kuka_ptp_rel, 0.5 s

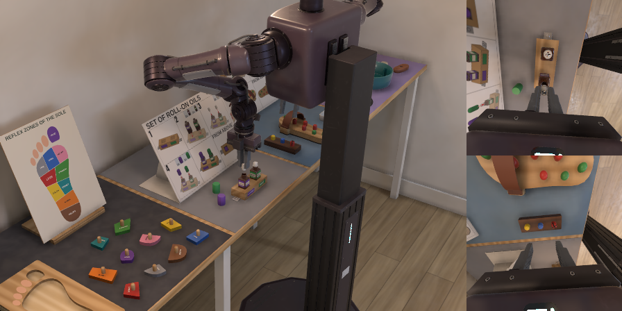R joints 87 79 -122 129 -52 -10 36, 284 -236 152, -3 26 -97, -99 -10 0, 46. L joints 77 37 -126 135 -63 -37 99, 194 137 122, -1 -1 -100, -99 -11 1, 14. Torso joints 923. Base. Camera -953 1505 1196, 57 -65 -50, -75 -66 0

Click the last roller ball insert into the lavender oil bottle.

L: PTP_REL {A1 -2.47, A2 0.01, A3 -1.11, A4 -3.15, A5 3.31, A6 -1.60, A7 -4.04}
L: GRIP(0.4)
